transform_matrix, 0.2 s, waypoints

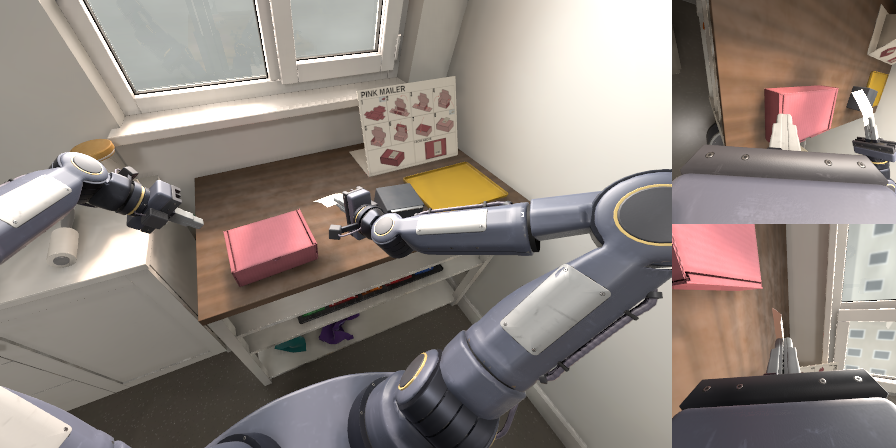R 519 -187 910, 92 18 -34, 34 6 94, 0. L 555 165 907, 13 -56 -81, 4 -82 57, 0. Base. Head -18 47. Camera 48 -25 1357, 65 -21 -73, -31 -95 0
right matrix: -0.188 0.337 0.922 0.519 0.982 0.058 0.179 -0.187 0.007 0.940 -0.342 0.910; gripper: 0.000
left matrix: 0.991 0.039 0.132 0.555 0.107 -0.818 -0.565 0.165 0.086 0.573 -0.815 0.907; gripper: 0.000
base: 0.000 0.000 0.000
head: -0.314 0.819

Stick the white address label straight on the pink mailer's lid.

right matrix: -0.180 0.349 0.920 0.514 0.984 0.061 0.169 -0.132 0.003 0.935 -0.354 0.911
left matrix: 0.991 0.039 0.131 0.555 0.107 -0.818 -0.565 0.165 0.085 0.574 -0.814 0.907
head: -0.311 0.819
